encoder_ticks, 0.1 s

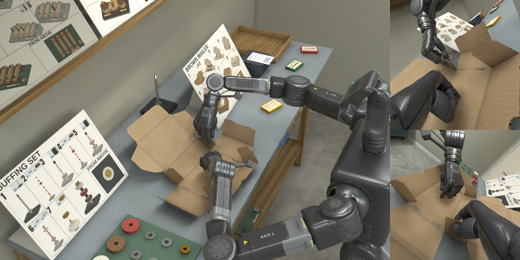R joints 95 14 -81 42 118 -82 -67, 607 -60 63, -5 0 -100, -8 100 1, 0, tips 19 46 123, 16 56 126, 7 45 63, -10 43 56, -22 42 51. L joints 73 41 -73 109 53 -47 26, 529 40 15, 20 -20 -96, -67 68 -28, 0, tips 21 -44 80, 17 -46 124, 6 -43 74, -10 -40 66, -22 -38 60. Torso joints 224. Base. Camera -55 1043 1177, 43 -64 -64, -85 -52 -4
3126,2213,1127,2530,3390,1111,1286,0,19,46,123,16,56,126,7,45,63,-10,43,56,-22,42,51,2884,2513,1213,3283,2656,1518,2346,0,21,-44,80,17,-46,124,6,-43,74,-10,-40,66,-22,-38,60,224,0,0,2048

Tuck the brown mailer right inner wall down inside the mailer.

3129,2291,1100,2698,3367,1221,1349,0,22,77,105,23,22,105,7,45,63,-11,43,56,-22,42,51,2878,2509,1205,3276,2650,1514,2347,0,21,-45,81,17,-49,125,6,-43,74,-10,-40,66,-22,-38,60,222,0,0,2048
